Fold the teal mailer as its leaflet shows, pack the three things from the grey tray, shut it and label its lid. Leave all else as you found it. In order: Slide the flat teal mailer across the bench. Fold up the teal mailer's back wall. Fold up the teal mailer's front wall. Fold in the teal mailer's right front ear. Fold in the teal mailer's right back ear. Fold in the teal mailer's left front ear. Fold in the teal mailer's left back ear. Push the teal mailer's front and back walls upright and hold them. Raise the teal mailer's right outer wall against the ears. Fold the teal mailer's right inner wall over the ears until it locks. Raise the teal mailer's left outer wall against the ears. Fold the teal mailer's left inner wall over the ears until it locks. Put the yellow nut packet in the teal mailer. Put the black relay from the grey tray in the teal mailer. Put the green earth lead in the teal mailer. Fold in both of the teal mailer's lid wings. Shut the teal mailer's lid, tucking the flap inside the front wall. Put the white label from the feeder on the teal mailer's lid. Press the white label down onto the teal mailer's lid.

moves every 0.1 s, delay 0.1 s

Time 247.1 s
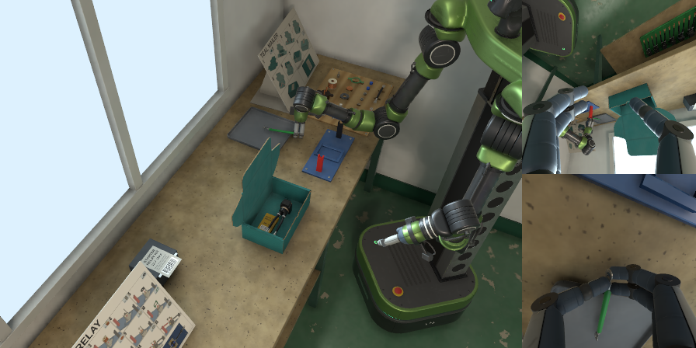C548 R537856626493599489492488401000t500492626i512508632m488508631e621827612 L594801458469585542412491454059t500538646i512463646m488462647e655827479

Rt500496500i500504499m500504500
Rt500491501i500510499m500509500
Rt500490502i500509499m500509500
Rt500494502i500506499m500506500
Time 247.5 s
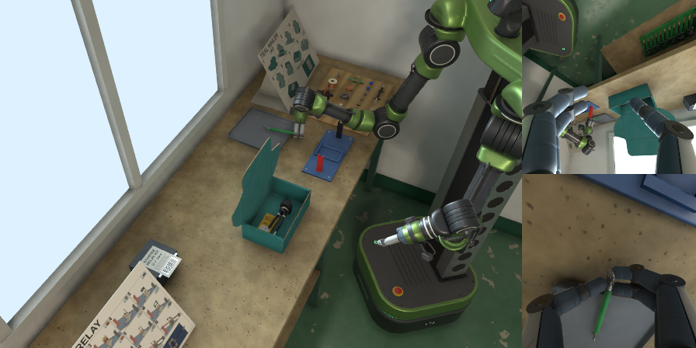C548 R537857626494599489492488401009t500487627i512513632m488513631e621827612 L594801458469585542412491454059t500538646i512463646m488462647e655827479

hold
Rt500499501
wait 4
R500495500500501500500
R499487500500503500500
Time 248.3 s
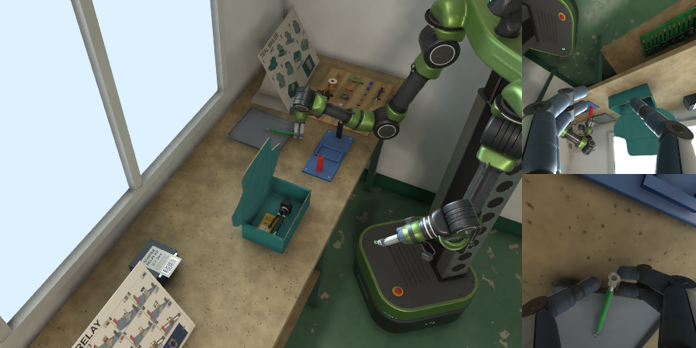C548 R537857626494599489492488401021t500480629i512519631m488519631e621827612 L594801458469585542412491454059t500538646i512463646m488462647e655827479

R490484503500506500500
R475489507500509499500
R461496511500512499500
R454499514500514498500
